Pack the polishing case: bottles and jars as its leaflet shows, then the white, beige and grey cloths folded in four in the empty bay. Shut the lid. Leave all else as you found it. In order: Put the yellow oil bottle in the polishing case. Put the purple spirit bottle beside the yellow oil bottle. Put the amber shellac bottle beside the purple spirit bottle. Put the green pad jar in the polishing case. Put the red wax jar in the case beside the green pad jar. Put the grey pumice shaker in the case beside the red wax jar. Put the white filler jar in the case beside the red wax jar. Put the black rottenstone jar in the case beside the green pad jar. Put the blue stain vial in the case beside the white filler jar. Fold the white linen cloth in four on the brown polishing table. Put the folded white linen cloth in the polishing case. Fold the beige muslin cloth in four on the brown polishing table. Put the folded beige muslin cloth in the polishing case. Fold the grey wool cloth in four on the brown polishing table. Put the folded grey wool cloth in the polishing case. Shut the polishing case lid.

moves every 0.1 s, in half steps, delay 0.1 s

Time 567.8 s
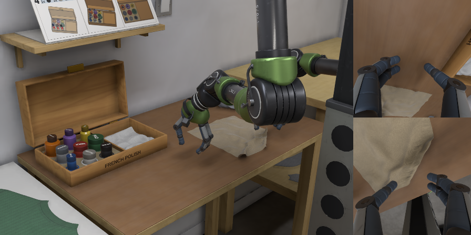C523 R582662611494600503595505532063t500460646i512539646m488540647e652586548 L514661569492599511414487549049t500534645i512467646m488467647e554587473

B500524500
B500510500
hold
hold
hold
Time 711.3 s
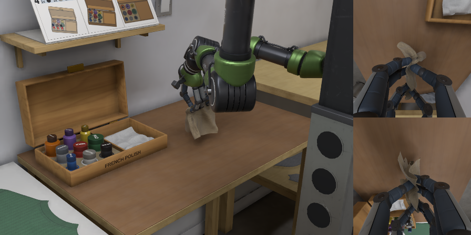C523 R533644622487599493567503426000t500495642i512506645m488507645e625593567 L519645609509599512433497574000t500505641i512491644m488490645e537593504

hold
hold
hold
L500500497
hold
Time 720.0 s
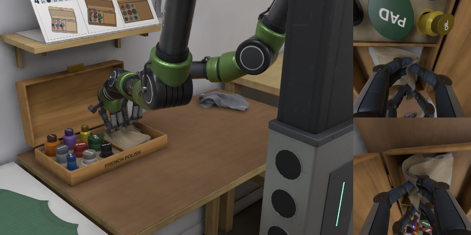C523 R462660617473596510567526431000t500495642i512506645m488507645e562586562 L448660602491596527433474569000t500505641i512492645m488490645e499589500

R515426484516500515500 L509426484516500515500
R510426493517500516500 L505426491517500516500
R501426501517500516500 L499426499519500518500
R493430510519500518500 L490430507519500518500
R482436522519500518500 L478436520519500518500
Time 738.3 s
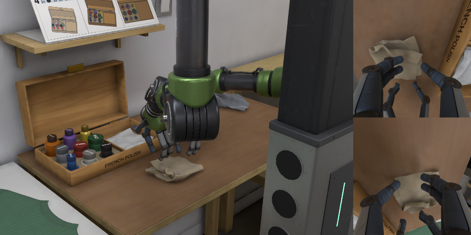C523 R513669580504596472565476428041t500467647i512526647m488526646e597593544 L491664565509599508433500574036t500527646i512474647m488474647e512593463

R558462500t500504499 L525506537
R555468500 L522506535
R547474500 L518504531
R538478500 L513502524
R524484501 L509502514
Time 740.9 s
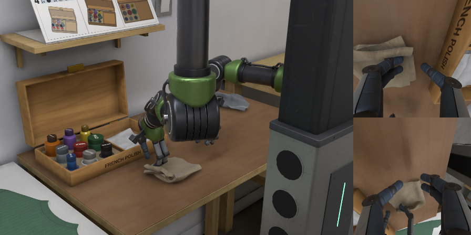C523 R527661580504596472565476428036t500472646i512526647m488526646e608592537 L486672567502598517433488574036t500527646i512474647m488474647e512593464

L472498468
L472498468
L472496468
L475486465
L480476460497500500500
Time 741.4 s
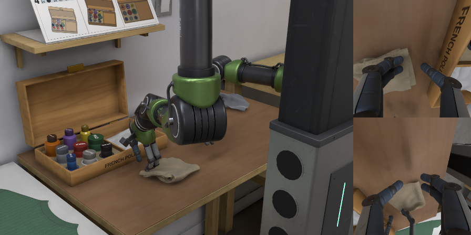C523 R527661580504596472565476428036t500472646i512526647m488526646e608592537 L479672561502599517433488574036t500527646i512474647m488474647e515592460

L490466449496500499500
L501462438
L509460429497500497500
L516464427497500497500
L516470436496500496500
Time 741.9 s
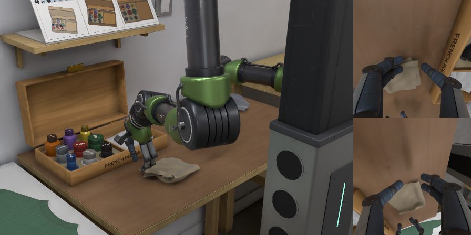C523 R527661580504596472565476428036t500472646i512526647m488526646e608592537 L478665549503599515433491574036t500527646i512474647m488474647e519590451

L515476449
L510484469
hold
hold
hold
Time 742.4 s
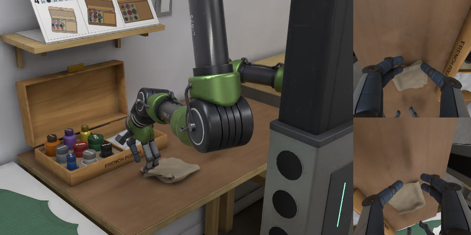C523 R527661580504596472565476428036t500472646i512526647m488526646e608592537 L481661541504599514433493574036t500527646i512474647m488474647e524587443

R495504485504498504500 L517504502500498500500
R486510468509494508500t500501500 L536510506501494499500i500501500m500501500
R479516450515492514500 L557516510501492496500
R475518439516490518500i500499500 L570520511501490496500
R471520432519490521500 L578522513501488496500
R470522430519490521500 L581524513501488496500
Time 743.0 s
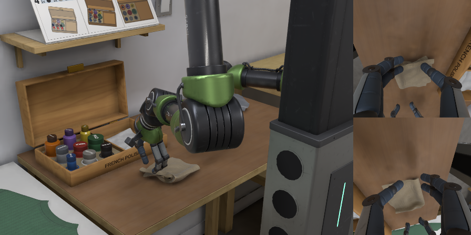C523 R523663574499598478569485429036t500473646i512526647m488526646e613591537 L488663542505599514430494571035t500527646i512475647m488475647e519587441

R471528432519490521500 L578526513501488496500
R474532437515490519500 L570530513501488496500
R480538454509492514500 L551538510501492496500
R488542472 L531542508
R494540489 L514540502
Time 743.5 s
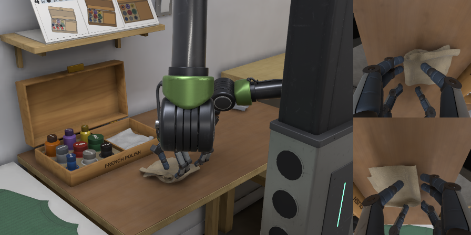C523 R517669561487599490575503434035t500473646i512525647m488526646e619590541 L503669545506599515424495565035t500527646i512475647m488475647e509588443

R498532496501500501500t500503500i500498500m500497500 L506532500t500499500
R499520499t500505499i500496499m500497499 L500520500t500495498i500504499m500504499
R499510501t500503500i500497500m500497500 L497510500t500496500i500504500m500503500
R497502503t500505499i500496499m500497499 L496502502t500495499i500504499m500504499
R496502504t500511496i500491498m500491498 L494502503t500487496i500510497m500510497
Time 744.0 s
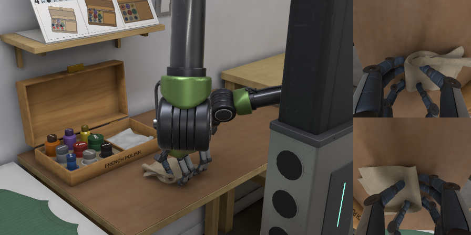C523 R516675559486599491575505434029t500477645i512523646m488523646e617590542 L505675545507599515424496565030t500523645i512476646m488477646e508589446

R496502504t500520492i500483495m500484495 L496502504t500477490i500519494m500518494
R495500506t500520491i500483494m500483494 L495500506t500474487i500522492m500521492
R496498504t500517492i500484494m500485495 L496498504t500486494i500513496m500513496
R496498504t500510496i500490497m500490497 L494498503t500496500i500505499m500505499
R497498503t500511496i500489497m500490497 L496498502t500501502i500501501m500501501
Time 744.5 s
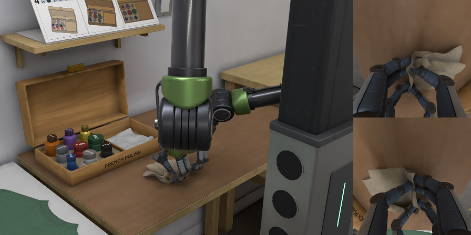C523 R515676561486599491575505434000t500494639i512509642m488509642e616591542 L504675546507599515424496565000t500506638i512491642m488490642e509589447

R497498503t500514494i500487495m500488496 L496498502t500499501i500502500m500502500
R497498503t500516492i500485494m500486494 L497498503t500498500i500504500m500504500
Lt500497500
R499500501t500514493i500486494m500488495 L499498501t500496499
Rt500512494i500487495m500490496 Lt500496499
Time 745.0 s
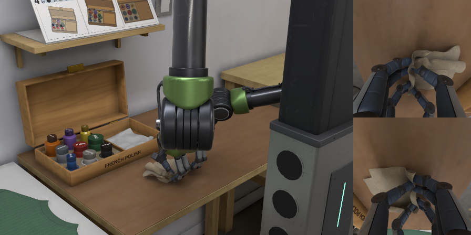C523 R514675561486599491575505434000t500495640i512508644m488507643e615591542 L503675547507599515424496565000t500508641i512491644m488491644e509589447

Rt500516492i500484493m500486494 Lt500495499i500505499m500505499
Rt500517490i500483492m500485493
Rt500518490 Lt500494497i500506498m500506498
Ri500482492m500485493 Lt500492497i500507498m500506498
hold
hold
Rt500519489i500482491m500484492 Lm500507497
Li500507497
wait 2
R499482501501502501500 L496480502501502501500
R495462506503502503500 L490460507503504503500
R490440510503504506500 L483440512504506504500
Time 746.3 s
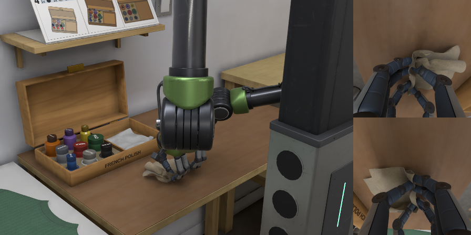C523 R514675561486599491575505434000t500495641i512507645m488506644e616591542 L503674547507599516424495565000t500507643i512492645m488492645e510589447

R486426515504504507500 L479430516506506505500
R481422520506506505500 L475424521506506505500
R477424525504506504500 L473422526504506507500
R471426531504504504500 L468424531504506507500
R468428534504504504500 L464426535
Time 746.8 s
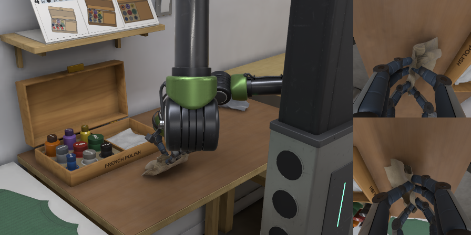C523 R511660565482598495572510432000t500495641i512507645m488506644e617590542 L498660551505598519427490568000t500507643i512492645m488492645e511589445

R466430536506504505500 L463430537506504505500
R464432538506504505500 L462432538506504505500
R464436538507504507500 L462436541507504507500
R464440538509504508500 L462442541509504508500
R467450535507504507500 L464452535509504508500
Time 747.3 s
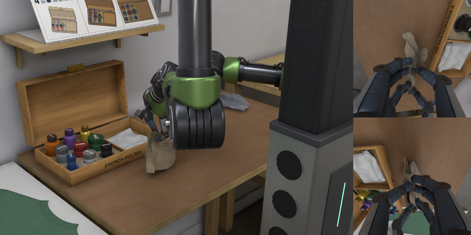C523 R503646572478598499570515430000t500495641i512507645m488506644e612592541 L491646559501597522430485570000t500507643i512492645m488492645e514590449

R473462529507504507500 L471460528
R484476517504502504500 L481474518504502504500
hold
hold
Lt500490496i500508497m500508497
